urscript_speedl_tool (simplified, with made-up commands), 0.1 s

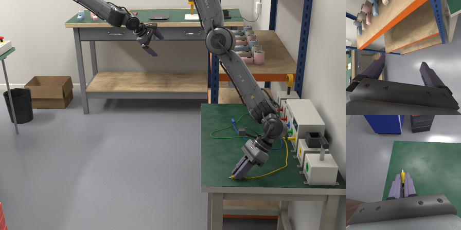R 212 815 1241, -60 79 -14, -22 0 97, 11. L -91 576 2077, 57 71 42, -33 66 -68, 94. Base. Camera 833, -1 42 91, 100 2 0

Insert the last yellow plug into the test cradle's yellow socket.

right: speedl(in_tool([0.026, -0.006, -0.044, 0.00, 0.00, 0.00]), a=5)
right: rq_move(255)
left: speedl(in_tool([0.000, 0.000, 0.000, 0.00, 0.00, 0.00]), a=5)
left: rq_move(0)
set_base([0.000, 0.000, 0.00])
